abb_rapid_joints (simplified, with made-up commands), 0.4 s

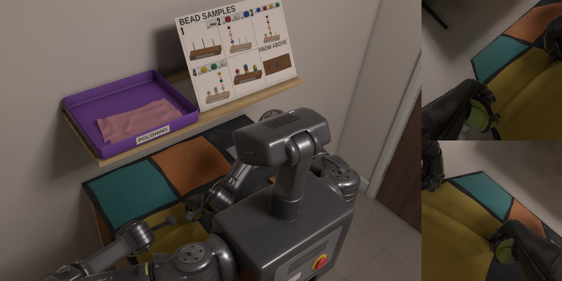R joints 86 14 -117 120 35 -80 117, 381 12 15, 0 5 -100, 100 7 0, 0, tips 14 55 118, 20 60 126, 3 61 124, -12 55 121, -27 57 109. L joints 73 68 -102 135 -153 63 -98, 382 214 35, 0 -4 -100, -100 7 0, 27, tips 15 -26 124, 21 -67 125, 4 -68 125, -12 -69 122, -28 -70 109. Torso joints 398. Base. Camera -353 470 1119, 62 -44 -65, -56 -82 2
T_ROB_R: MoveAbsJ [85.7,14.5,-116.7,119.6,34.8,-80.0,117.1], v10, fine, tool0;
T_ROB_R: g_MoveTo 0.0;
T_ROB_R: Set_thumb [13.6,54.6,117.9];
T_ROB_R: Set_index [20.2,59.9,126.3];
T_ROB_R: Set_middle [3.5,61.0,124.4];
T_ROB_R: Set_ring [-12.4,54.6,121.4];
T_ROB_R: Set_little [-27.1,56.7,109.2];
T_ROB_L: MoveAbsJ [73.2,67.5,-102.3,135.2,-152.6,63.2,-97.7], v10, fine, tool0;
T_ROB_L: g_MoveTo 26.7;
T_ROB_L: Set_thumb [14.5,-26.0,124.0];
T_ROB_L: Set_index [21.1,-67.5,125.3];
T_ROB_L: Set_middle [4.2,-68.0,125.0];
T_ROB_L: Set_ring [-12.3,-68.7,121.7];
T_ROB_L: Set_little [-27.6,-70.3,109.3];
Set_torso [397.5];
Set_base [0.0,0.0,0.0];

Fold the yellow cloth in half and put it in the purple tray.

T_ROB_R: MoveAbsJ [85.6,14.4,-116.8,119.4,34.9,-79.8,117.0], v10, fine, tool0;
T_ROB_R: Set_thumb [19.4,76.1,104.2];
T_ROB_R: Set_index [19.9,34.7,114.9];
T_ROB_R: Set_middle [4.3,52.3,120.2];
T_ROB_R: Set_ring [-12.4,54.5,121.4];
T_ROB_R: Set_little [-27.0,56.7,109.3];
T_ROB_L: MoveAbsJ [73.4,67.6,-102.2,135.1,-152.2,63.1,-98.0], v10, fine, tool0;
T_ROB_L: g_MoveTo 41.9;
T_ROB_L: Set_thumb [15.4,-18.1,124.0];
T_ROB_L: Set_index [21.1,-75.7,125.2];
T_ROB_L: Set_middle [4.1,-75.6,125.0];
T_ROB_L: Set_ring [-12.3,-76.2,121.8];
T_ROB_L: Set_little [-27.7,-78.1,109.3];
Set_base [0.0,-0.1,0.0];
